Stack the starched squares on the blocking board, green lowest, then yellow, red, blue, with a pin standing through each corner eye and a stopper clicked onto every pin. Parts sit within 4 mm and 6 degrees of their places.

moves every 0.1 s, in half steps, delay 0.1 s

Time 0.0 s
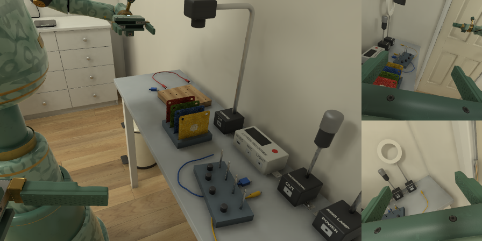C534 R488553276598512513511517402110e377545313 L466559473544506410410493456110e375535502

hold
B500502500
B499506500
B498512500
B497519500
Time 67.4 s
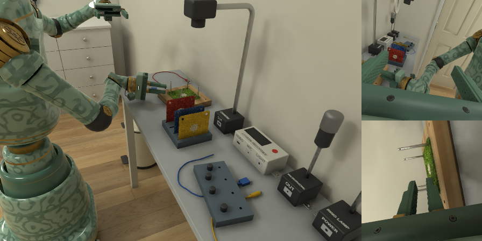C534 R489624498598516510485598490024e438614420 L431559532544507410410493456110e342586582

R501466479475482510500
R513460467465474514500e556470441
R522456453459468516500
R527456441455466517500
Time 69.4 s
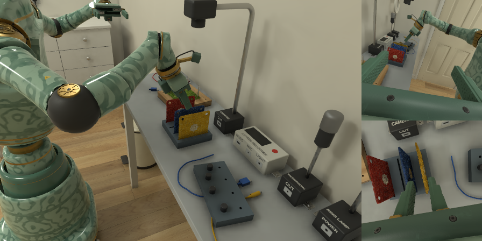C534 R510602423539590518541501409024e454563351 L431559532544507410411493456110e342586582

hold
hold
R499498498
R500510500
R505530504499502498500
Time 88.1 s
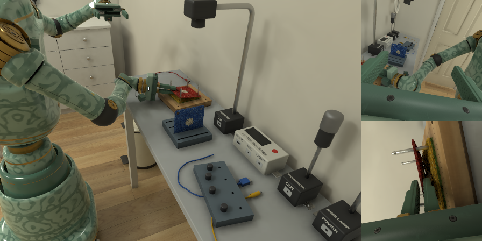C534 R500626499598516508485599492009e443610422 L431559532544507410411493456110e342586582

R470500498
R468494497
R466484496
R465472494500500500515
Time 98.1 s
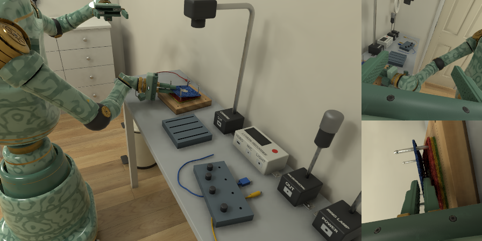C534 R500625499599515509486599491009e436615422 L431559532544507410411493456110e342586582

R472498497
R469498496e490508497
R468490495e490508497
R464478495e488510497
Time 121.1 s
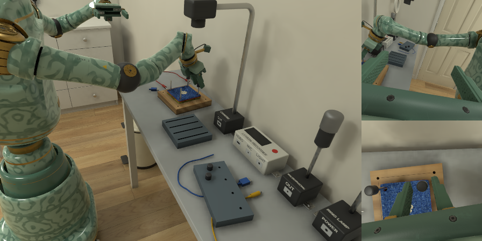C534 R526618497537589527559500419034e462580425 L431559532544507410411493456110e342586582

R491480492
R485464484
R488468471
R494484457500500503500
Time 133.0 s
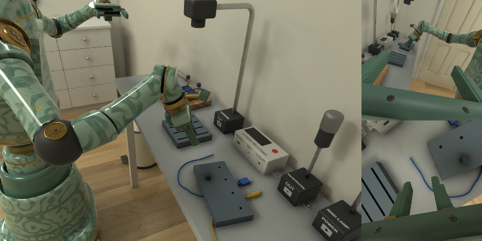C534 R518619398543590502503501400034e445581347 L431559532544507410411493456110e342586582

R522512404497524500500
R519516424497520500500
R514514446499516498500
R506508472500510500500
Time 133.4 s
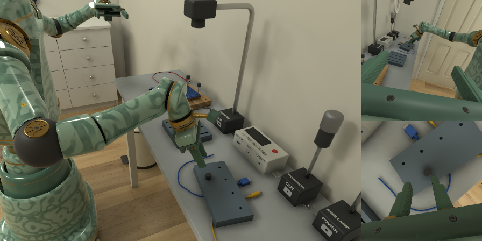C534 R523622380543590495486501401034e440577341 L431559532544507410411493456110e342586582

R501502492
hold
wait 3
R498498501
R500498503
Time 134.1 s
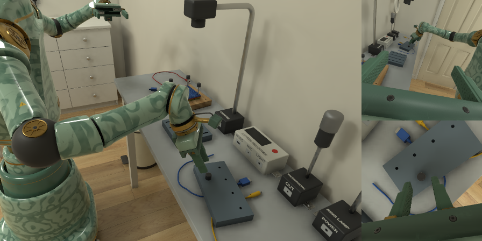C534 R523623378543590493483501401034e440576340 L431559532544507410411493456110e342586582

hold
hold
hold
R504514499
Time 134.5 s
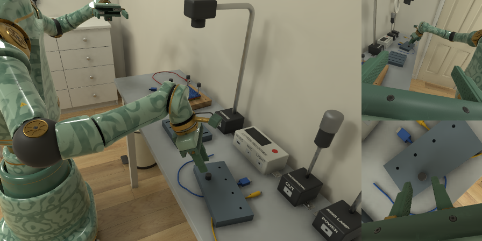C534 R523623378543590493483501401034e440576341 L431559532544507410411493456110e342586582

R510530497
R513534497
R513532497497500500500
R510528497
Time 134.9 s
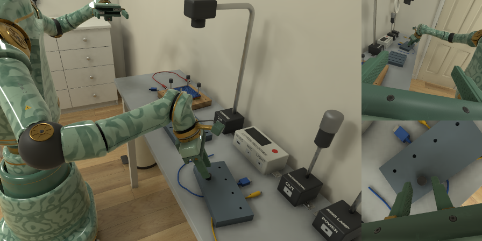C534 R526629378543590493483500401034e441579342 L431559532544507410411493456110e342586582

R509524498
R506514498
hold
hold
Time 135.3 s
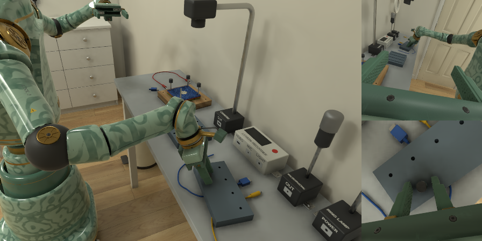C534 R527633377543590492483500401034e441582345 L431559532544507410411493456110e342586582

R497498500500500500466
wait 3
R500500500
hold
hold
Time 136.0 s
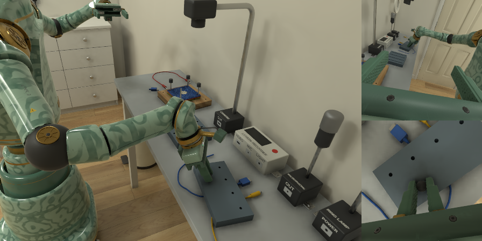C534 R527633377543590492483499401017e441582344 L431559532544507410411493456110e342586582

R500478503
R498458507502498499500
R494462522500492500500
R492474542500486500500
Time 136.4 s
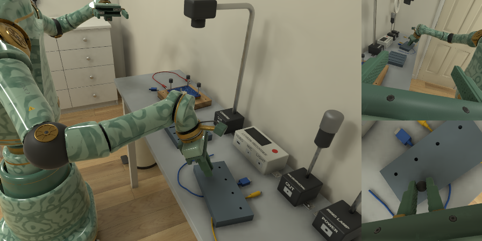C534 R527628378543590493485500401017e442581344 L431559532544507410410493456110e342586582

R488482570500482500500
R484480591500478500500
R480482604500476500500
R478484608500476500500e526528546
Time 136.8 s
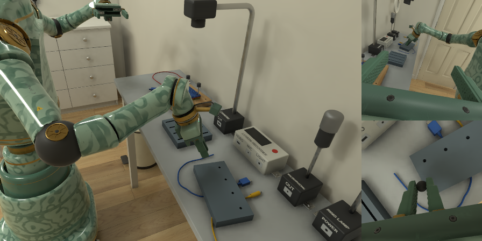C534 R524623395544590499500499400017e445582348 L431559532544507410410493456110e342586582

R476486610500478500500
R475486608501478502500
R474486609501478502500
R472486608502478499500
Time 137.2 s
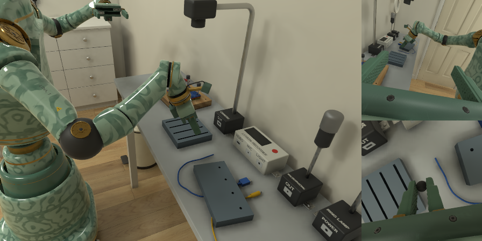C534 R519620419543590507517499401017e451587358 L431559532544507410410493456110e342586582

R472484608502478499500
R471484606500478500500
R471486606500478500500
R471486606501478502500e519510576
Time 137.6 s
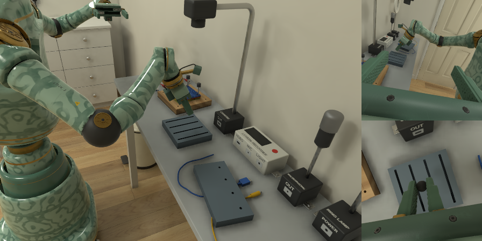C534 R513617443542590514533499406017e457590372 L431559532544507410411493456110e342586582

R470484607501478502500e516508579
R470484607502476499500e514502580
R473486605502476499500
R473490599500476500500
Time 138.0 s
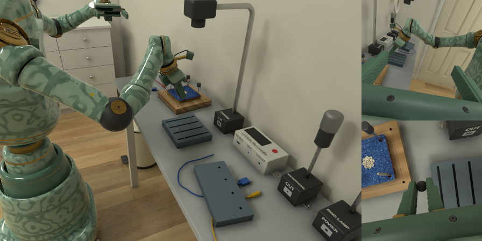C534 R507614467538590521549499413017e461591390 L431559532544507410410493456110e342586582

R480494582500480500500
R487496558503486500500
R495498529503492500500
hold
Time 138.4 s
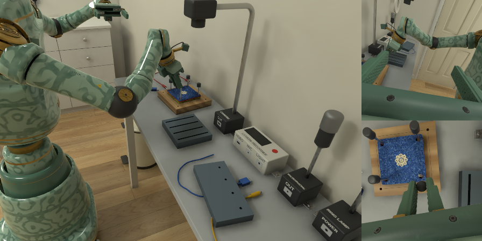C534 R503613483534590526560500420017e463590404 L431559533544507410411493456110e342586582

hold
R499500498
hold
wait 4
R512502506
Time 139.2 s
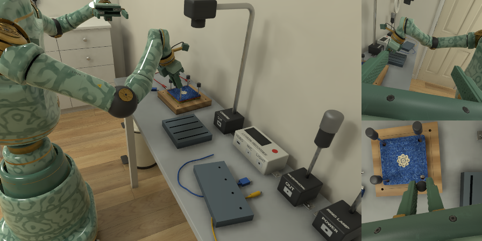C534 R503613483534590527561500421017e462590405 L431559532544507410411493456110e342586582

R524508514
R517514512
R505518504
R497512500
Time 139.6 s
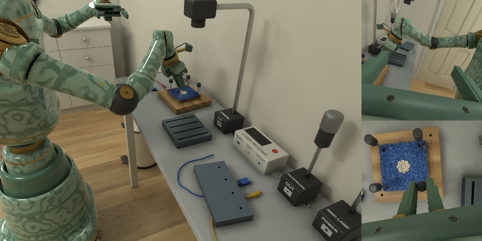C534 R507615485534590526561500421017e462589407 L431559533544507410411493456110e342586582

hold
hold
hold
R500506500
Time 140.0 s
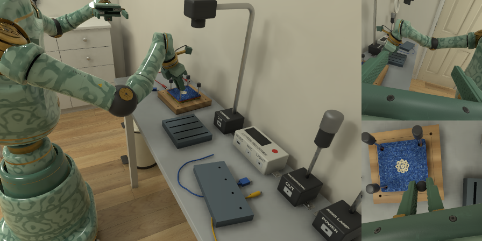C534 R506617486534590527561500421017e462590407 L431559532544507410411493456110e342586582

R500514500
R499518498
R499522498
hold
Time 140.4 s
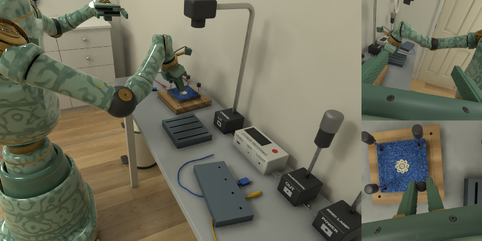C534 R506618486535589527561500421017e462591407 L431558532544507410410493456110e342586582

hold
R500520497
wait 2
R500510497
R500502497497500502517
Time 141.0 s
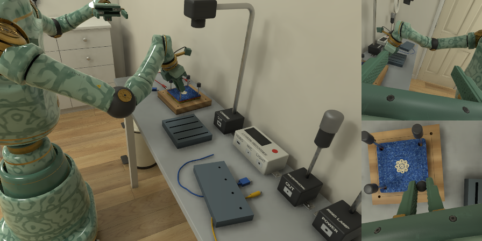C534 R506618486536589528561500421017e461591406 L431559532544507410410493456110e342586582

hold
R500496500
hold
R497494500
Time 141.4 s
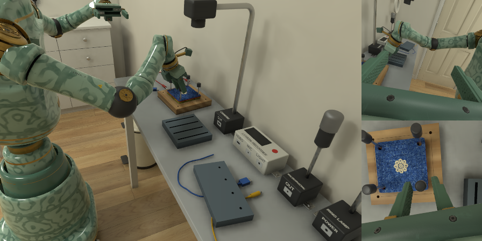C534 R506618485535590526561500421034e462591407 L431559532544507410410493456110e342586582

R492480493
R486460488500500500516
R481438485e509482493
R481424485
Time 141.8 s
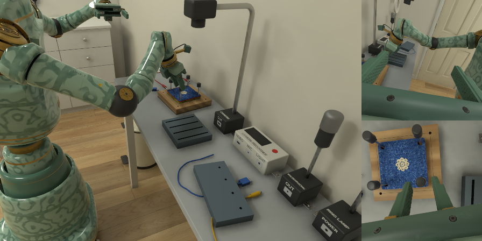C534 R505614484535590526561500421042e463589406 L431559532544507410410493456110e342586582

R481420485
R482422486
R487438490
R492458493
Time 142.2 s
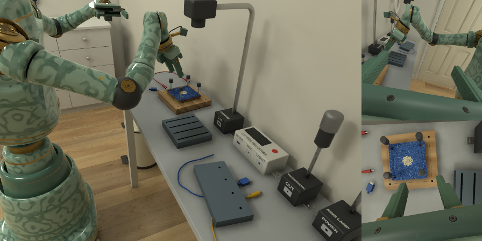C534 R500597481535590527561500421050e466581404 L431559532544507410410493456110e342586582

R495480496
hold
R499498498
hold
